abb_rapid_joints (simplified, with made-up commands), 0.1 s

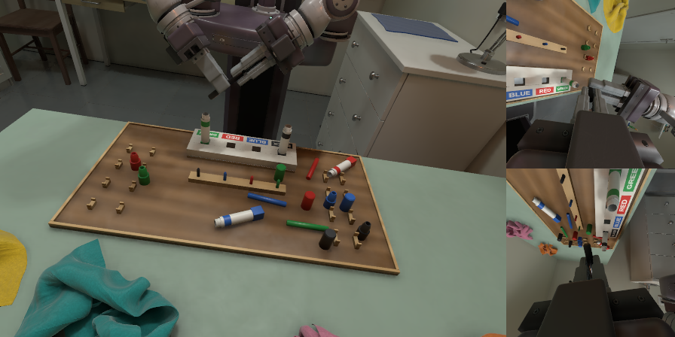R joints 2 18 24 117 77 46 8, 402 -45 208, 13 69 -71, -96 -9 -26, 11. L joints -8 19 14 130 102 44 -81, 393 -12 229, 25 -72 -65, 0 -67 74, 11. Torso joints 715. Base. Camera 941 51 465, -75 -1 -66, -12 99 12
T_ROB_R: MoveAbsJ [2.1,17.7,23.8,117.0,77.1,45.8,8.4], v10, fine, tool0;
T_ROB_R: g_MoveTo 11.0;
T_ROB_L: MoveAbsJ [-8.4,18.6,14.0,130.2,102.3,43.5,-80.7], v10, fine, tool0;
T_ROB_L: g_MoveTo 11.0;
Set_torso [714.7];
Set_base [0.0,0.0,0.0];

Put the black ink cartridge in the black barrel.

T_ROB_R: MoveAbsJ [2.2,17.7,23.9,116.9,77.1,45.8,8.2], v10, fine, tool0;
T_ROB_R: g_MoveTo 34.0;
T_ROB_L: MoveAbsJ [-8.3,18.7,14.0,130.2,102.3,43.7,-80.8], v10, fine, tool0;
T_ROB_L: g_MoveTo 0.0;
Set_base [-0.1,0.2,0.0];
